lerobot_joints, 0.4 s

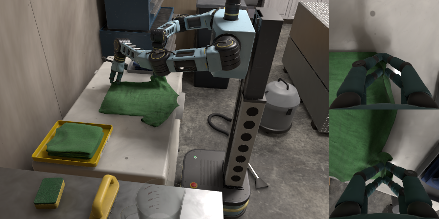R joints 69 35 -78 116 -106 96 -37, 389 -75 60, 0 3 -100, 43 -90 -2, 0, tips 18 -6 131, 19 9 132, -19 5 132, -19 -10 131. L joints 74 -4 -77 45 -122 78 -41, 619 -14 34, 26 0 -97, 2 -100 1, 0, tips 19 2 131, 19 -7 132, -19 -9 128, -19 7 128. Torso joints 696. Base. Camera 193 1212 764, 10 -80 -59, -99 -13 1
{"right_j1.pos": 68.9, "right_j2.pos": 34.9, "right_j3.pos": -78.0, "right_j4.pos": 115.8, "right_j5.pos": -105.7, "right_j6.pos": 95.5, "right_j7.pos": -37.3, "right_grip.pos": 0, "right_thumb_x.pos": 18.4, "right_thumb_y.pos": -6.0, "right_thumb_z.pos": 131.3, "right_index_x.pos": 18.6, "right_index_y.pos": 9.0, "right_index_z.pos": 132.0, "right_middle_x.pos": -18.6, "right_middle_y.pos": 5.4, "right_middle_z.pos": 132.1, "right_ring_x.pos": -18.6, "right_ring_y.pos": -9.7, "right_ring_z.pos": 131.1, "left_j1.pos": 74.1, "left_j2.pos": -3.6, "left_j3.pos": -76.7, "left_j4.pos": 45.0, "left_j5.pos": -122.4, "left_j6.pos": 78.3, "left_j7.pos": -40.7, "left_grip.pos": 0, "left_thumb_x.pos": 18.5, "left_thumb_y.pos": 1.5, "left_thumb_z.pos": 131.0, "left_index_x.pos": 18.6, "left_index_y.pos": -7.4, "left_index_z.pos": 132.4, "left_middle_x.pos": -18.6, "left_middle_y.pos": -9.2, "left_middle_z.pos": 128.1, "left_ring_x.pos": -18.6, "left_ring_y.pos": 6.9, "left_ring_z.pos": 128.3, "t1.pos": 695.5, "forward.pos": 0.0, "left.pos": 0.0, "turn_left.pos": 0.0}

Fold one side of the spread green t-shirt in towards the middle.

{"right_j1.pos": 70.3, "right_j2.pos": 29.5, "right_j3.pos": -75.3, "right_j4.pos": 113.7, "right_j5.pos": -103.4, "right_j6.pos": 97.3, "right_j7.pos": -25.0, "right_grip.pos": 0, "right_thumb_x.pos": 18.5, "right_thumb_y.pos": 22.6, "right_thumb_z.pos": 111.6, "right_index_x.pos": 18.6, "right_index_y.pos": -32.6, "right_index_z.pos": 99.1, "right_middle_x.pos": -18.6, "right_middle_y.pos": -33.7, "right_middle_z.pos": 98.3, "right_ring_x.pos": -18.6, "right_ring_y.pos": 31.2, "right_ring_z.pos": 100.2, "left_j1.pos": 74.6, "left_j2.pos": -0.9, "left_j3.pos": -76.3, "left_j4.pos": 49.0, "left_j5.pos": -122.1, "left_j6.pos": 80.1, "left_j7.pos": -39.4, "left_grip.pos": 0, "left_thumb_x.pos": 18.5, "left_thumb_y.pos": -25.8, "left_thumb_z.pos": 111.6, "left_index_x.pos": 18.6, "left_index_y.pos": 34.5, "left_index_z.pos": 98.4, "left_middle_x.pos": -18.6, "left_middle_y.pos": 22.8, "left_middle_z.pos": 106.1, "left_ring_x.pos": -18.6, "left_ring_y.pos": -25.0, "left_ring_z.pos": 105.2, "t1.pos": 695.5, "forward.pos": 0.0, "left.pos": 0.0, "turn_left.pos": 0.0}
